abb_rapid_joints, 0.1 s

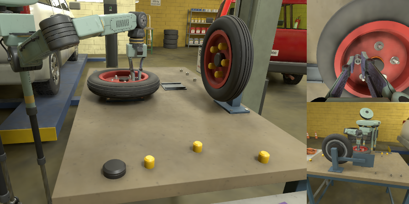R joints 41 109 -80 105 -69 95 133, 678 118 96, -1 0 -100, -92 -39 1, 16. Torso joints 618. Base. Camera 885 -872 357, -12 93 -35, 99 14 3
MoveAbsJ [41.0,108.9,-79.7,104.6,-68.8,95.0,133.5], vmax, fine, tool0;
g_MoveTo 16.3;
Set_torso [618.3];
Set_base [0.0,0.0,0.0];

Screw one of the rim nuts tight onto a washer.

MoveAbsJ [41.1,109.4,-80.0,104.6,-68.4,94.5,137.3], vmax, fine, tool0;
g_MoveTo 0.1;
Set_base [0.0,-0.2,0.0];
